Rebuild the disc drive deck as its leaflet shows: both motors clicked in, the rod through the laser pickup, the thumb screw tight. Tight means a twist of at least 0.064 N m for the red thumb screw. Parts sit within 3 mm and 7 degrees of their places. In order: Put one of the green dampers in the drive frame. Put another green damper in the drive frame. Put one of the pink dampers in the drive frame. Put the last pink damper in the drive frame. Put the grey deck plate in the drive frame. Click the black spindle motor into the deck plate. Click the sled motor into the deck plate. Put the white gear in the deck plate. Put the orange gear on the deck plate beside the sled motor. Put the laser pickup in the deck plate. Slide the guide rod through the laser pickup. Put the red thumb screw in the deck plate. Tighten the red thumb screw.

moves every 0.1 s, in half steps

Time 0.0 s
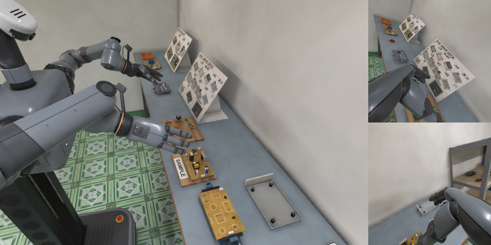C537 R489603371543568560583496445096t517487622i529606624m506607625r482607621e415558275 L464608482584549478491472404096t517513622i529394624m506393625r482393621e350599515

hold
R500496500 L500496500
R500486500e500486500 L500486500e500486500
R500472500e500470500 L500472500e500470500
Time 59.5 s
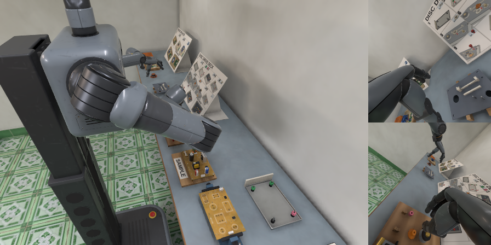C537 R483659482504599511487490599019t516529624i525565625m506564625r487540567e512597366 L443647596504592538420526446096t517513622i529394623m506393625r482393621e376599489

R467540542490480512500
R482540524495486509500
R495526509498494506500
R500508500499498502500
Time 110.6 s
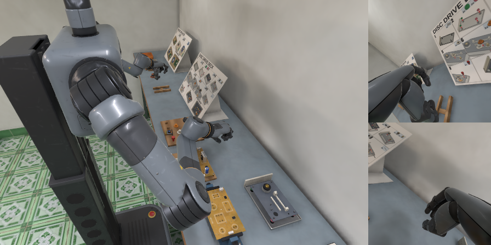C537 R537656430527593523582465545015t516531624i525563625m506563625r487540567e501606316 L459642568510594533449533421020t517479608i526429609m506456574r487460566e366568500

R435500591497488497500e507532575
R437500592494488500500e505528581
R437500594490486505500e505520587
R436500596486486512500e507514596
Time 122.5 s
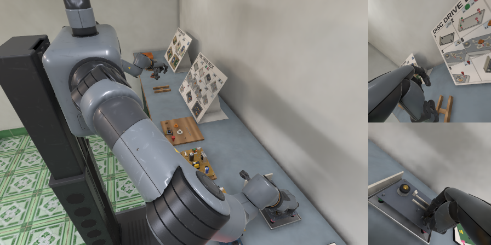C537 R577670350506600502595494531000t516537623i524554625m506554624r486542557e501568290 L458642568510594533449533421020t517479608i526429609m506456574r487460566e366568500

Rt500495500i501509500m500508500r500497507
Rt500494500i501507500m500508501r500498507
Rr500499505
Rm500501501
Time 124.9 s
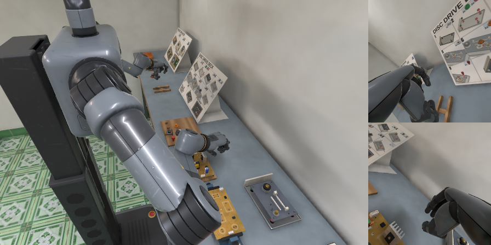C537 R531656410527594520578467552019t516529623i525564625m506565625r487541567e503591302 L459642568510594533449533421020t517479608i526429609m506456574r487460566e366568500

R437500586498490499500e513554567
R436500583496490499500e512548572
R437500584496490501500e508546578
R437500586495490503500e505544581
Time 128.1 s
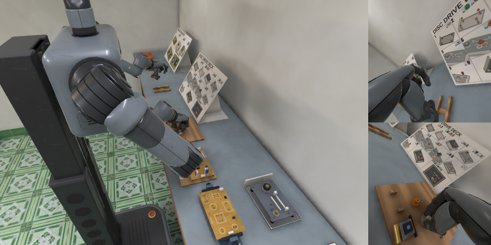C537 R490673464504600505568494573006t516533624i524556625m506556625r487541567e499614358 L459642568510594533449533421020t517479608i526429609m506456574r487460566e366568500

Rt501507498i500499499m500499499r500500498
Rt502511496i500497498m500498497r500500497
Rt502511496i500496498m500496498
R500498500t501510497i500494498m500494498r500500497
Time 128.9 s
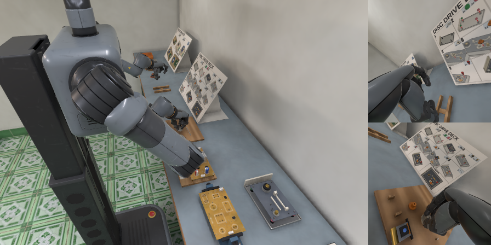C537 R490667465504600505568494573004t517535623i524556624m506556625r487541560e500614357 L459642568510594533449533421020t517479608i526429609m506456574r487460566e366568500

R500478500r500501497
R500492500
hold
Ri500496499r500501498
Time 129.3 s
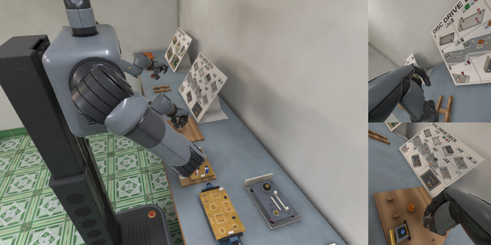C537 R490665465504600505568494573004t517535623i524556624m506556625r487542558e500613358 L459642568510594533449533421020t517479608i526429609m506456574r487460566e366568500

R501494496
R509470484506502495500e513492483
R522448469510506488500e521490465
R539450445515510486500e521490437
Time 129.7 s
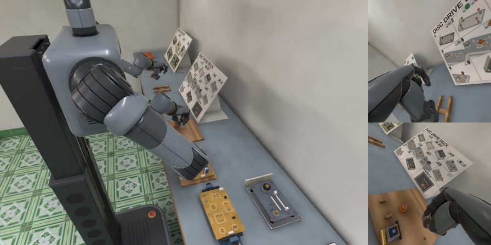C537 R493658460510599510569486571004t517535623i524556625m506556625r486543556e503612354 L459642569510594533449533421020t517479608i526429609m506456574r487460566e366568500

R556466423515512484500e518488411
R566484411515512484500e514482398
R567496409515512486500e506478395
R569502410512512489500e501472398
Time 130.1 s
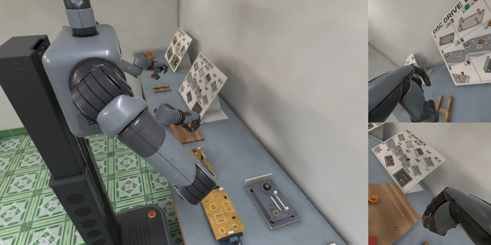C537 R508654442521596519573471562004t517535623i524556625m506556625r486543556e506608333 L459642568510594533448533421020t517479608i526429609m506456574r487460566e366568500

R569502410509510492500e498464403
R568500412506510495500e498458410
R568500412504512499500e495452417
R570500412504512501500e494448423
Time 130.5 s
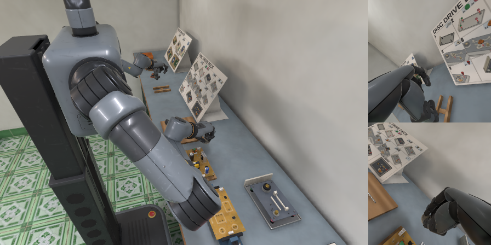C537 R523654423525594522577467555004t517535623i524556625m506556625r486543556e505599314 L459642568510594533449533421020t517479608i526429609m506456574r487460566e366568500

R570500412502512501500e490446428
R570502412501512502500e487446433
R570500412501512502500e483444439
R570498412502512501500e483444447
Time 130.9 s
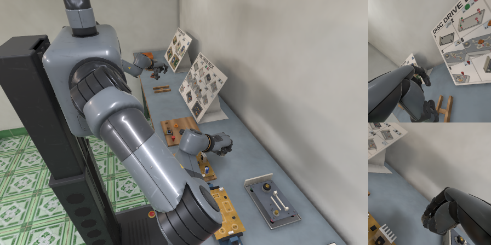C537 R538654404526594520582468547004t517535623i524556625m506556625r486543556e502588299 L459642568510594533449533421020t517479608i526429609m506456574r487460566e366568500

R570500412502510501500e481444453
R570500412501510502500e481448459
R570500412501512502500e483450466
R569500414498512508500
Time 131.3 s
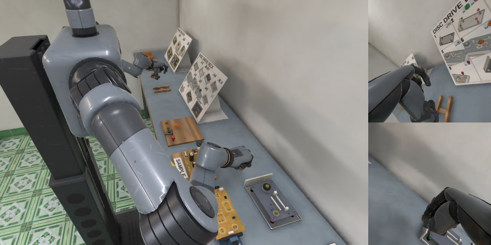C537 R553655385525595519586469540004t517535623i524556625m506556625r486543556e498576290 L459642568510594533449533421020t517479608i526429609m506456574r487460566e366568500

R571498415492512512500
R573498415489512516500
R571502417489512517500
R565516423487510517500
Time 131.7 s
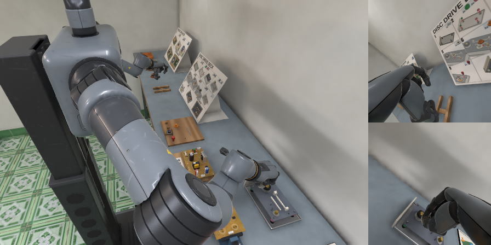C537 R568655366515598510592483534004t517535623i524556625m506556625r486543556e498566287 L459642568510594533449533421020t517479608i526429609m506456574r487460566e366568500

R557530434487510517500e521482513
R538540455488508513500e524498518
R521542477491506510500e523508520
R507528492494504505500e513510512
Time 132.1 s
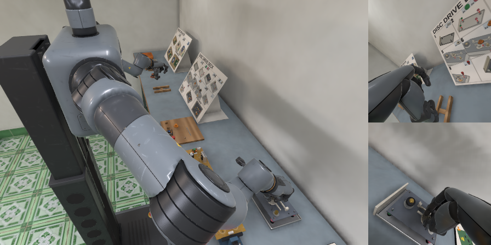C537 R575664358506600502595494531004t517535623i524556625m506556625r486543556e503565291 L459642568510594533449533421020t517479608i526429609m506456574r487460566e366568500

R502508499e501508502
Rt500509497i500495498e500502500
hold
hold
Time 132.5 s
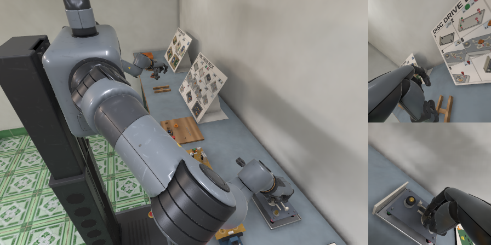C537 R575664358506600502595494530004t516535623i524556624m506556625r486543556e503566291 L458642568510594533449533421020t517479608i526429609m506456574r487460566e366568500

R502502501
R504504501499498502500
R502504501
R499504502
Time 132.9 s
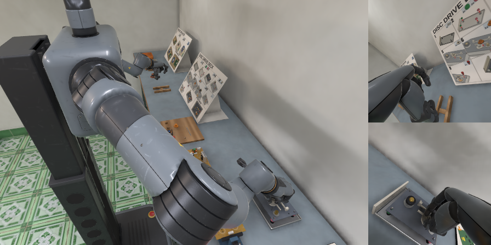C537 R575665358505600501595495531004t516535623i524555624m506556625r486543556e504566292 L459642568510594533449533421020t517479608i526429609m506456574r487460566e366568500

R499508502
R500508500
R500508500
R500506500
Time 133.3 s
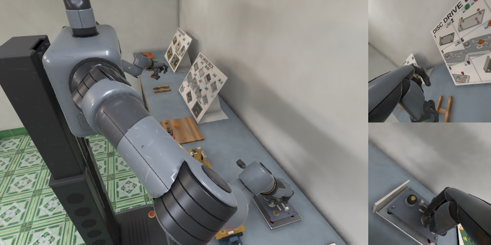C537 R575667358505600501595495531004t516535623i524555624m506556625r486543556e504567292 L459642568510594533449533421020t517479608i526429609m506456574r487460566e366568500

R500504500
hold
hold
R500506500
R500510500
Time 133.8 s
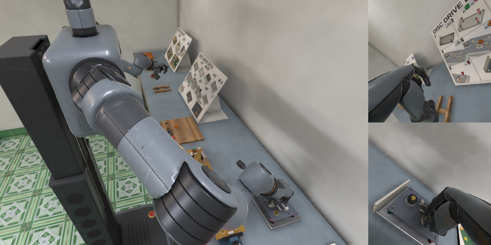C537 R575667358505600501595495531004t516535623i524555624m506556625r486543556e504568292 L459642568510594533449533421020t517479608i526429609m506456574r487460566e366568500

R500512500
R500512500
hold
hold
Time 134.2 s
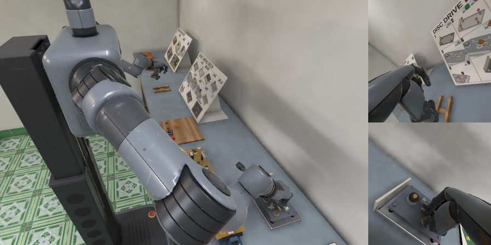C537 R575670358505600502595495531004t516535623i524556624m506556625r486543556e504570293 L459642568510594533449533421020t517479608i526429609m506456574r487460566e366568500

hold
Rt501505499i500498500m500497499
Rt501500500i500499500m500499500
Rt500499500i500501500m500501500
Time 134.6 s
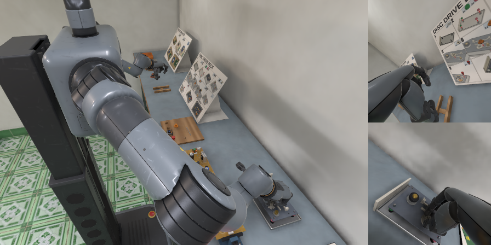C537 R575670358505600501595495531006t516533624i524556625m506557625r486543556e504570293 L459642568510594533449533421020t517479608i526429609m506456574r487460566e366568500

Rt500498500i500502500m500502500
Rt500498500i500503500m500503500
Rt500498500m500503500
Rt500498500
Rm500502500
R500492500m500501500
